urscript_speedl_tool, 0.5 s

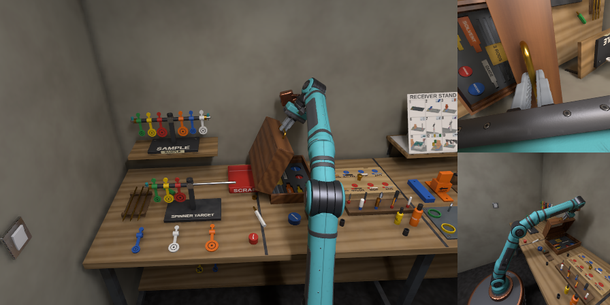R 235 621 1228, -56 83 -3, -83 -56 -3, 10. Base. Camera 939, -2 52 86, 100 4 0

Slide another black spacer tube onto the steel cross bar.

speedl(in_tool([0.000, -0.182, -0.013, -0.28, 0.01, 0.00]), a=5)
rq_move(255)
set_base([0.000, 0.000, 0.000])
